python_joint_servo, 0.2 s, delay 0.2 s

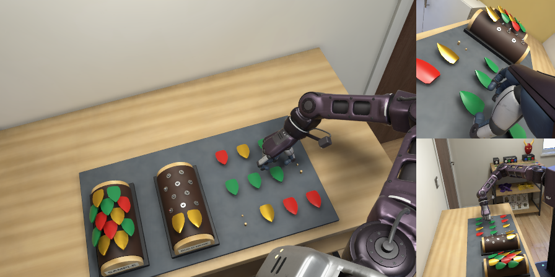R joints 88 79 -115 96 132 -50 -70, 390 -308 37, -13 10 -99, 42 90 3, 26, tips 13 12 91, 13 66 91, 5 37 62, -8 34 55, -18 32 50. Torso joints 680. Base. Camera 70 112 961, 46 -32 -83, -66 -75 -8
arm.servo_j([1.538, 1.385, -2.007, 1.682, 2.299, -0.870, -1.223])
arm.gripper.move(0.026)
arm.move_thumb(0.013, 0.012, 0.091)
arm.move_index(0.013, 0.066, 0.091)
arm.move_middle(0.005, 0.037, 0.062)
arm.move_ring(-0.008, 0.034, 0.055)
arm.move_little(-0.018, 0.032, 0.050)
torso.move(0.680)
base.move(0.000, 0.000, 0.000)

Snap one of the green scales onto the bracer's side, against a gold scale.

arm.servo_j([1.515, 1.371, -2.010, 1.670, 2.304, -0.847, -1.235])
arm.gripper.move(0.027)
